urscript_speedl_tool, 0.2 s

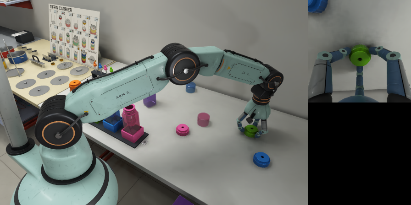R 376 649 669, 0 100 1, -35 -1 94, 50, tips 0 -32 146, 29 17 146, -29 17 146. Base. Camera 671, -3 59 81, 100 5 0

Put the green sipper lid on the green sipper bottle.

speedl(in_tool([0.092, 0.062, -0.112, 0.00, 0.01, -0.81]), a=5)
rq_move(191)
set_thumb([0.000, 0.000, 0.000])
set_index([0.000, 0.000, 0.000])
set_middle([0.000, 0.000, 0.000])
set_base([0.000, 0.000, 0.00])
